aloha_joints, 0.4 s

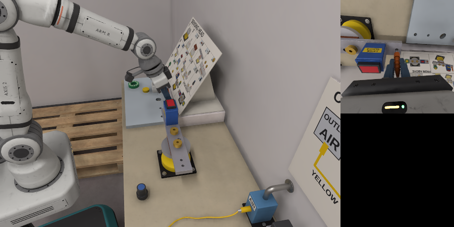R joints 1 7 114 -3 39 7, 558 -14 161, 34 -4 -94, 11 99 0, 14. Torso joints 433. Camera 267 -688 673, 32 71 -63, 91 -42 -2
[0.014, 0.122, 1.994, -0.050, 0.677, 0.124, 0.13, 0.433]

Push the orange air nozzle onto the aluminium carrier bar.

[0.014, 0.138, 2.013, -0.052, 0.641, 0.128, 0.00, 0.433]
